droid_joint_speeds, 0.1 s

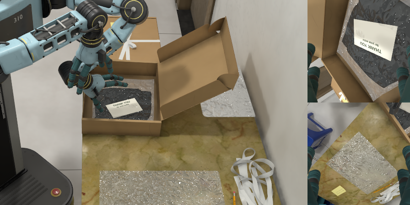R joints 112 2 -87 80 111 -98 -10, 406 72 424, 0 0 -100, 0 100 0, 112, tips 19 -66 131, 19 66 131, -19 66 131, -19 -66 131. L joints 91 34 -141 134 -129 101 1, 299 286 128, 27 66 -70, -26 -65 -71, 112, tips 19 70 130, 19 -65 131, -19 -66 131, -19 65 131. Torso joints 749. Camera 1192 -725 1453, -40 58 -71, 76 64 9

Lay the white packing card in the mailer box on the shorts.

[0.00, 0.00, 0.00, 0.00, 0.00, 0.00, 0.00, 0.00, 0.000, 0.000, 0.000, 0.000, 0.000, 0.000, 0.000, 0.000, 0.000, 0.000, 0.000, 0.000, 0.65, 0.41, 0.15, 0.30, 0.33, 0.09, -0.50, 0.00, 0.000, 0.000, 0.000, 0.000, 0.000, 0.000, 0.000, 0.000, 0.000, 0.000, 0.000, 0.000, 0.000]
